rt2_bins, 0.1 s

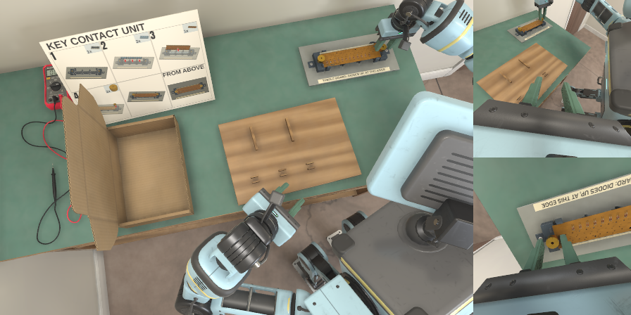R 608 -412 51, 0 0 -100, 41 91 0, 32. L 367 185 267, 14 -78 -61, -98 -18 0, 40. Base. Camera 352 355 1049, 20 -14 -97, -55 -83 1

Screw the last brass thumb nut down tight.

0 128 128 128 128 128 128 181 128 128 128 128 128 128 163 128 128 128
